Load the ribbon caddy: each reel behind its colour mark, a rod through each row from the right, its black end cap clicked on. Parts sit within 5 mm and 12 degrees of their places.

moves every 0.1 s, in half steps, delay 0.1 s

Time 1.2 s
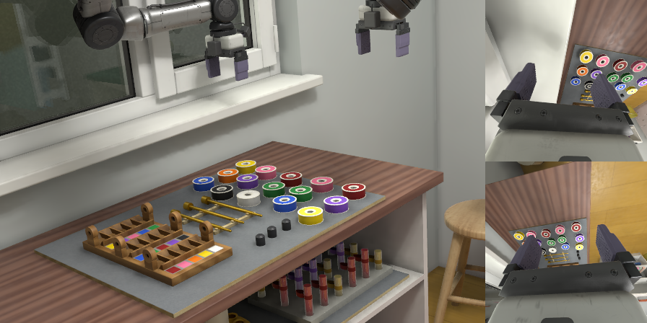C518 R574582674500600500571500429094e568534593 L481598728500600500570500429094e410549689

hold
B500500497
B500500491
B501500481
B501500471
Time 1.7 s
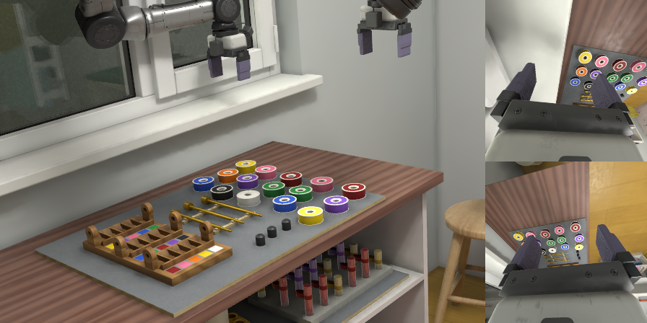C518 R576582672500600500569500428094e568534591 L484598728500600500569500428094e411549690

B501500461
B501500453
B502500445
B502500438
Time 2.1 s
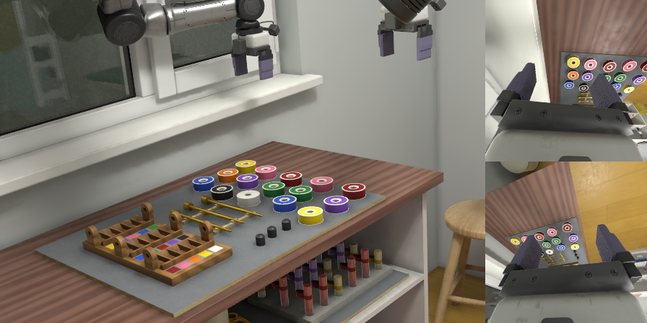C518 R584582660500600500562500421094e568534580 L498598725500600500561500421094e423549695

B502501432
B502501427
B503500423
B503501420
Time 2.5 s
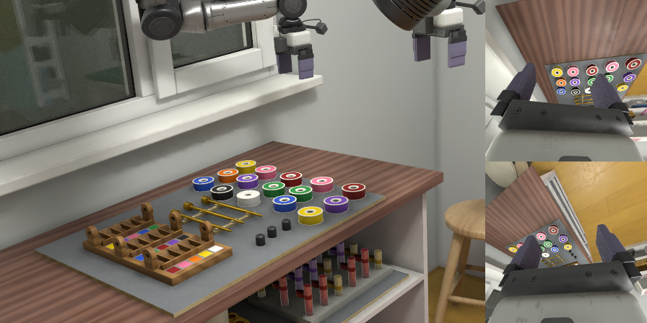C518 R598582631500600500542500409094e565534560 L529598714500600500542500409094e445549701

B502501418
B502501418
B502501418
B502501420
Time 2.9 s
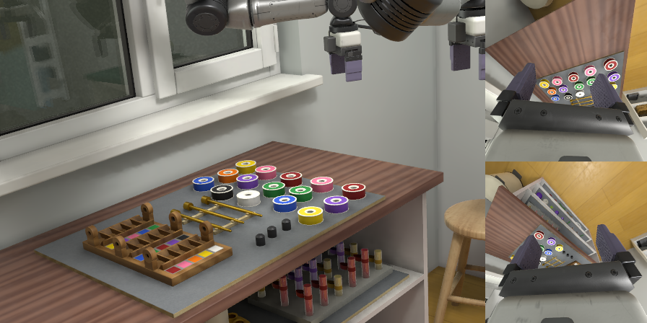C518 R605582597500600500519500402094e556534536 L559598694500600500519500402094e474549702

B502502423
B502502427
B502501432
B501501439
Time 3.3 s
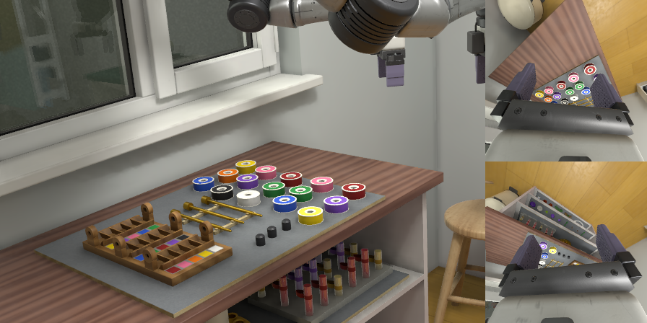C518 R604582566500600500496500400094e542534517 L581598671500600500496500400094e500549697

B501501445
B501501453
B501501462
B501501471
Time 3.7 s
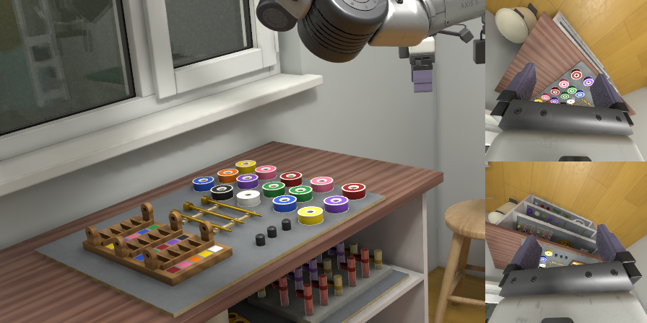C518 R599582544500600500481500402094e529534505 L592598651500600500481500402094e518549690

B500501480
B500500490
hold
hold
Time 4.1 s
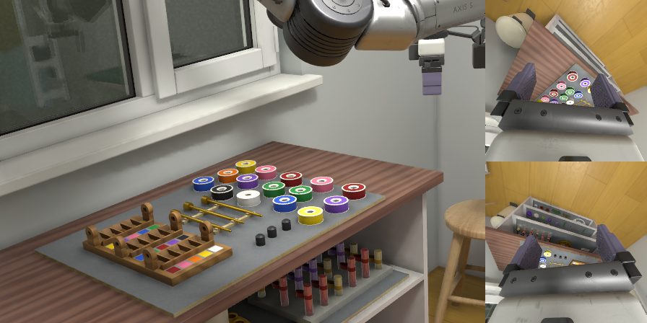C518 R597582538500600500476500403094e524534501 L595598645500600500476500403094e525549686

hold
hold
hold
R496502500500498500500 L483504494500506500500
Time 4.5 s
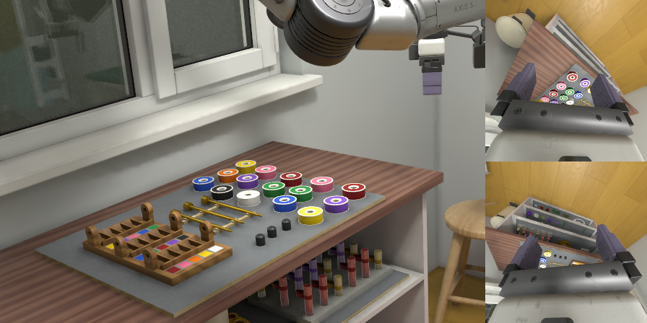C518 R597582538500600500476500403094e524534501 L595598645500600500476500403094e525549686

R490506502 L463508488498514499500
R481512502500496500500 L440512481497524501500
R479516502500492500500 L424516477496530500500
R474518502500490500500 L415518472496534500500
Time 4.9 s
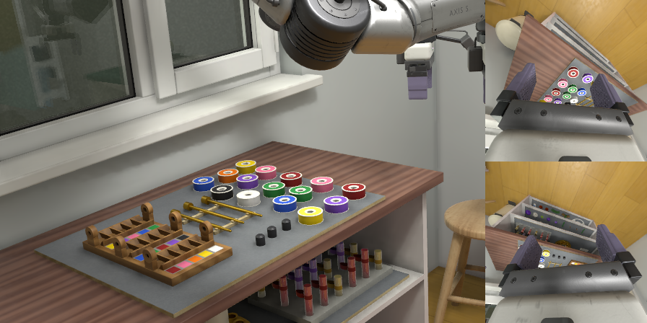C518 R595583538500600500478500402094e522535500 L586600642500600499464499407094e520550689

R468522501500490500500 L413520473496538500500
R465524502500490500500 L416518471496540500500
R461528502500488500500 L416518471496538500500
R458528503500486500500 L419516474496538500500
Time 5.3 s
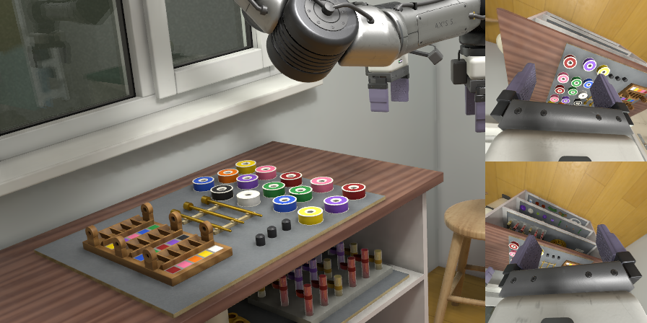C518 R588588538500600500486500401094e518539498 L568604636500600495439496421094e511550694

R456530502500486500500 L421516475496538500500
R458530503500486500500 L422516476496538500500
R458530503500486500500 L423516474494538499500
R457528505500486500500 L425516475494538499500
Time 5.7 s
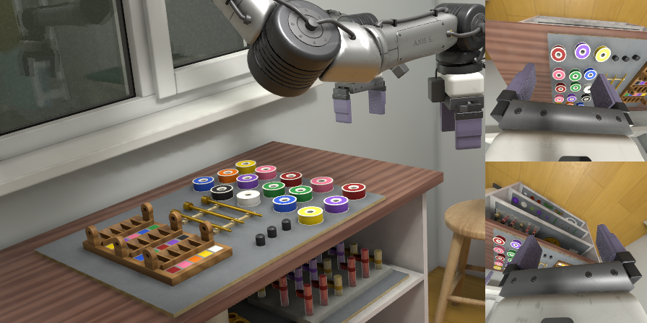C518 R578595539500600500497500400094e511542494 L551607630499600493419495441094e504549698

R456530502500486500500 L427516476496538500500
R458530503500486500500 L427516476496538500500
R458530503500486500500 L427514476496538500500
R457528505500486500500 L426514478496538500500
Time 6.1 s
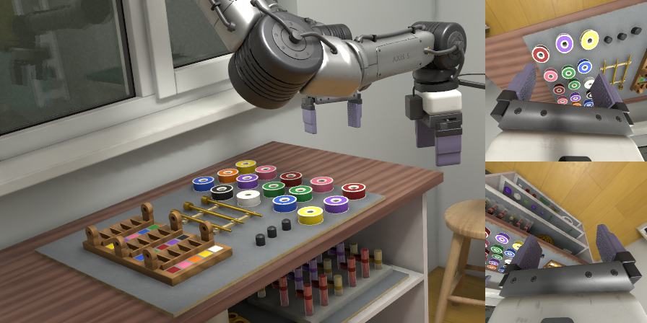C518 R569601539501600500507500400094e504545491 L535611625497599489406493467094e499548700

R458528503500486500500 L427514476496538498500
R456530502500486500500 L427516476496538498500
R455530504501486503500 L427516476496538500500
R457528505499486502500 L427514476496538500500
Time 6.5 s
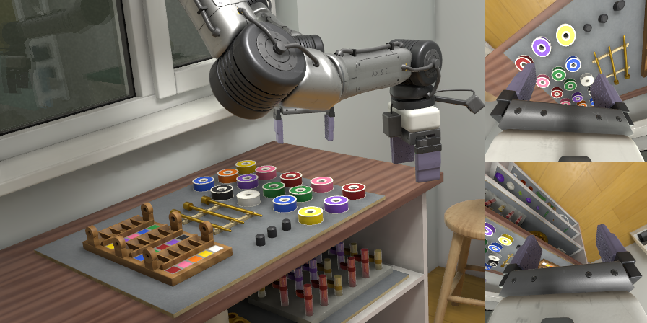C518 R560607540500600500518500402094e498548489 L519614619495599488400494495094e496549700

R458528503500486500500 L427514476496538500500
R456530502500486500500e478502486 L425514475496538500500
R456530502500486500500 L425516475496538500500
R461526502500486500500 L424516477496538500500
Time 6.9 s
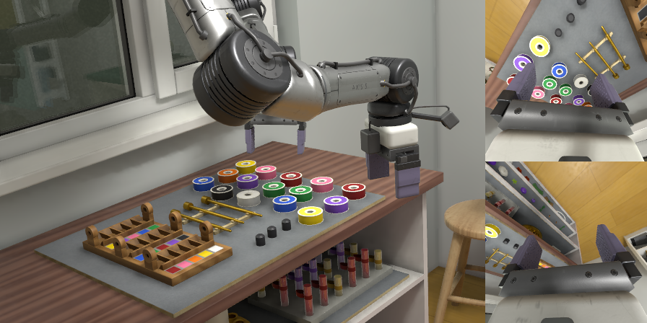C518 R552613541500600500527500404094e493549487 L505617615492599487402494520094e493551698

R462526503500488500500 L422516476496538500500
R467524503500488500500 L419516474496536500500
R470520502500490500500 L417516473496536500500
R475516501500492500500 L415516472496538500500
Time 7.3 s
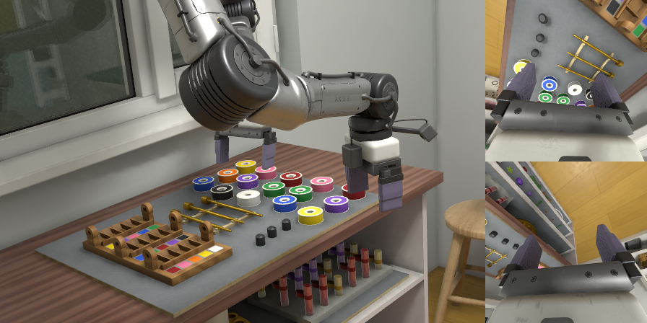C518 R543619541500600500537500407094e488550485 L486620608488598486413496549094e489553694

R477516502500494500500 L416516475496538500500
R483512503500494500500 L418516476496536500500
R486510502500494500500 L422516476496532500500
R488508501 L437514479496526500500
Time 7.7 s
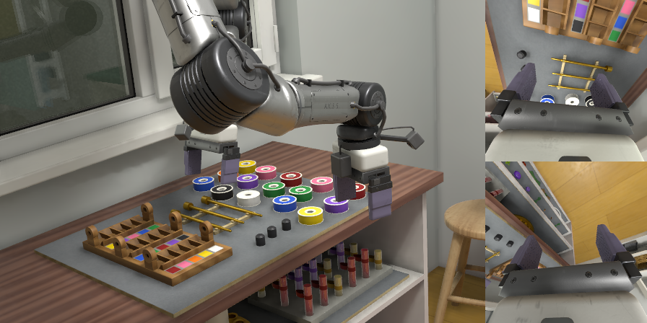C518 R538622542500600500541500409094e486551485 L469624603485598487430498571094e485557688

R491506500500498500500 L450510483498520499500
R493504501 L467506490500512500500
R496504500500498500500 L480504494500506500500
L492502498
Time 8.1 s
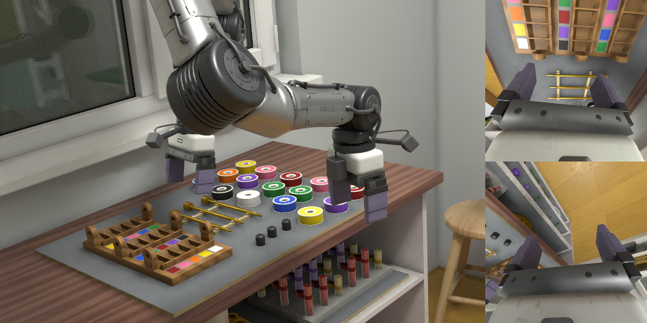C518 R536623542500600500543500410094e485551484 L459626599483598488440500580094e482559683

L497500501500502500500
L500500500
hold
hold
hold
